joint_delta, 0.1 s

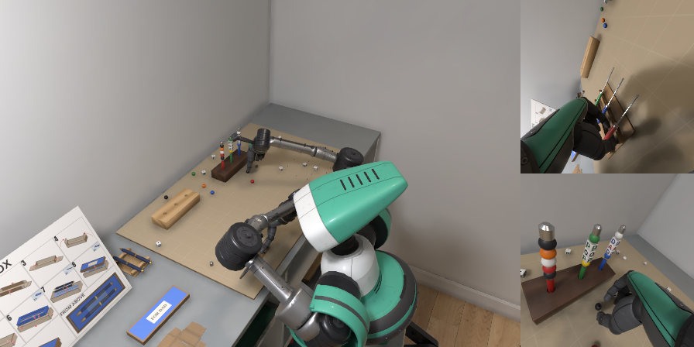R joints 105 76 -72 98 54 -95 90, 584 -483 51, 19 7 -98, 34 -94 0, 11, tips 15 28 125, 15 65 125, 6 44 74, -10 40 66, -21 39 60. L joints 136 -5 -95 107 83 -107 87, 390 -80 32, 7 50 -86, -99 16 1, 8, tips 14 -31 124, 15 -64 125, 6 -44 74, -10 -40 66, -21 -39 59. Torso joints 123. Base. Camera 10 905 1092, 29 -76 -58, -93 -36 1

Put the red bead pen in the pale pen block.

R478500492493490529509501t500500500i500500501m500500500r500500501l500500500 L500499500498499500499495t500497500i501505500m500500499r500500500l501500500 B500500500
